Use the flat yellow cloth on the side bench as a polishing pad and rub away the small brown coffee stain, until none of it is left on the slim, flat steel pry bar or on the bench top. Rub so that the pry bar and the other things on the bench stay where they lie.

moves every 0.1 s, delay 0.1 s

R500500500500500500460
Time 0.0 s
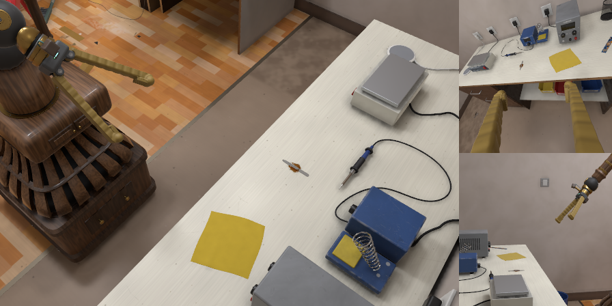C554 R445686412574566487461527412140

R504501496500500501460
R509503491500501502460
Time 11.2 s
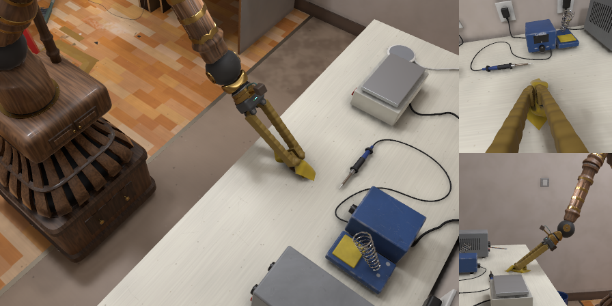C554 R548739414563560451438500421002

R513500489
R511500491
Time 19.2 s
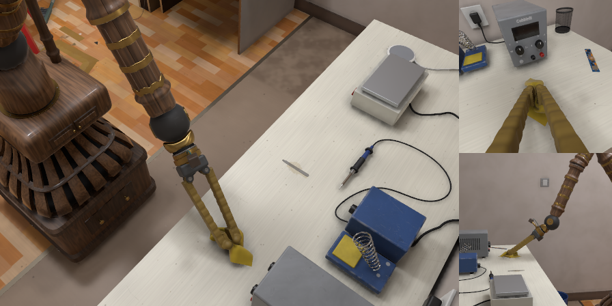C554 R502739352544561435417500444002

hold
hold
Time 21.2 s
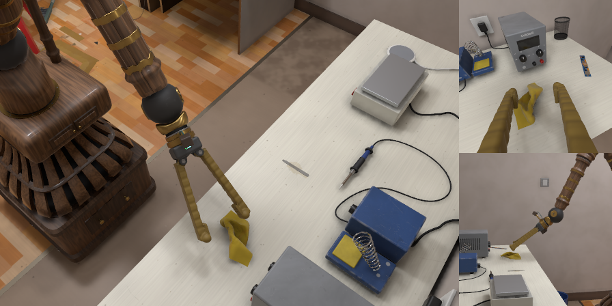C554 R497725358545561435418500443093

R484474524
R489484516
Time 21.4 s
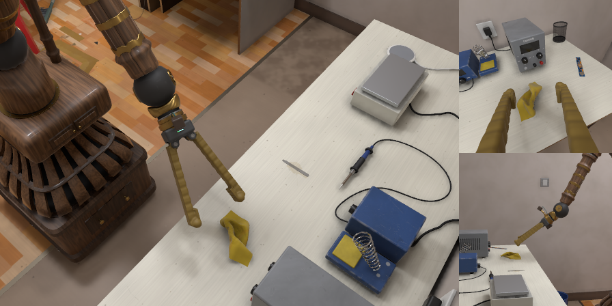C554 R493718364545561435417500443100

R494493508
hold
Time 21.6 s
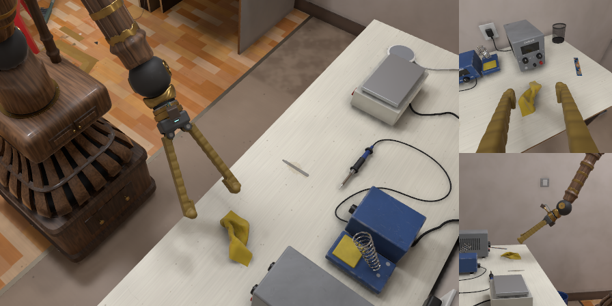C554 R491715367545561435417500444100

R500500500
hold
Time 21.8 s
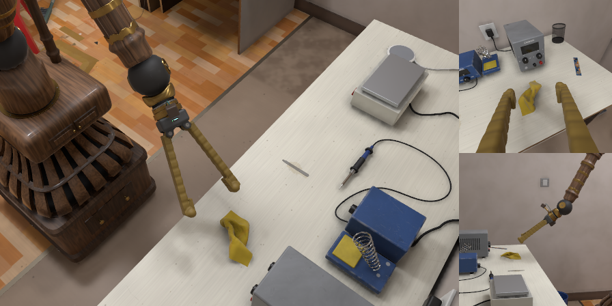C554 R491715367545561435417500444100

hold
hold
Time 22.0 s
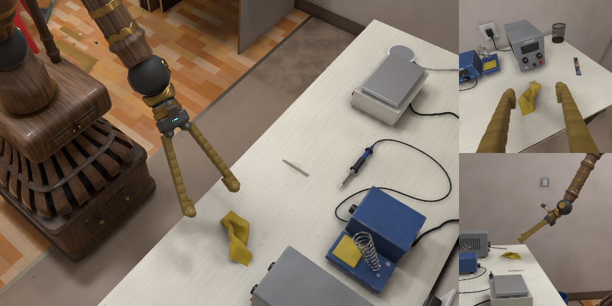C554 R491715367544561435417500444100

hold
hold
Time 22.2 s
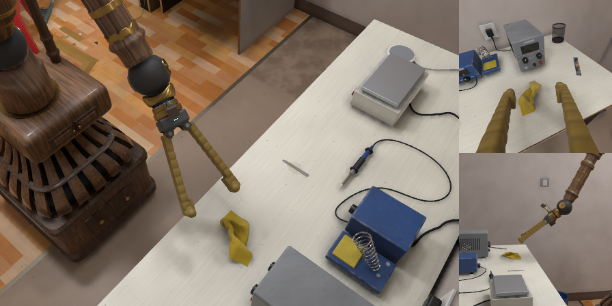C554 R491715367544561435417500444100

hold
hold
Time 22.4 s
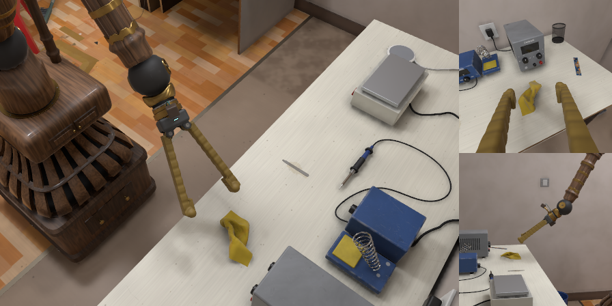C554 R491715367544561435417500444100

hold
hold
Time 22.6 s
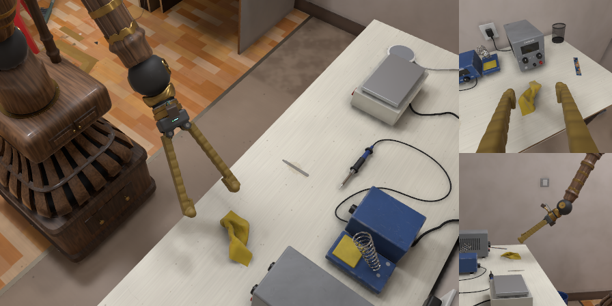C554 R491715367544561435417500444100

hold
hold
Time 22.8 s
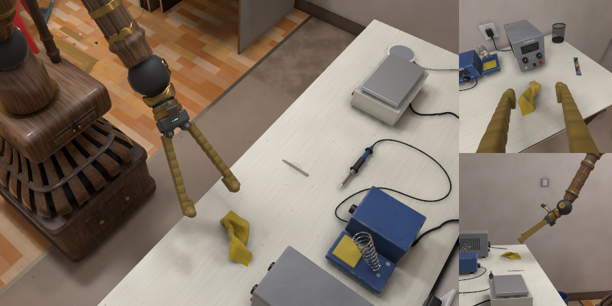C554 R491715367544561435417500444100

hold
hold
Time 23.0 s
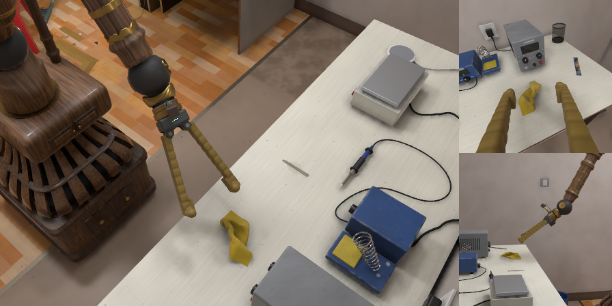C554 R491715367544561435417500444100

done
